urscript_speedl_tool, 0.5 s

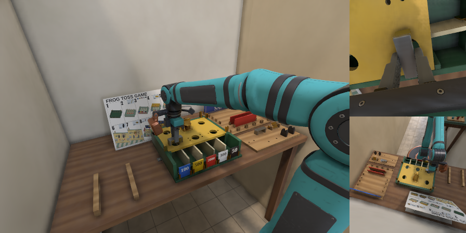R -23 433 661, -1 100 0, 41 0 -91, 23. Base. Camera 1354, -2 43 90, 100 6 0

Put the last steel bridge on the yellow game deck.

speedl(in_tool([0.001, 0.000, -0.019, 0.00, 0.00, 0.00]), a=5)
rq_move(152)
set_base([0.000, 0.000, 0.000])
